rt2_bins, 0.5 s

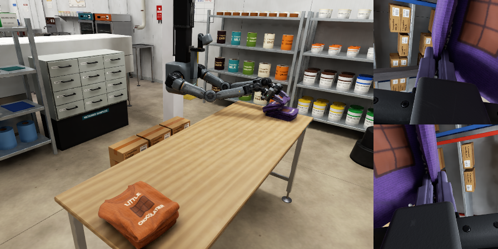R 869 -14 142, 91 11 -40, 41 -6 91, 8. L 888 117 142, 88 -25 -41, -41 6 -91, 8. Base. Camera 1107 -1978 730, -43 81 -40, 88 48 2

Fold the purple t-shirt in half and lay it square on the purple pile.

0 142 127 118 128 125 128 235 142 126 118 127 126 128 235 128 128 128
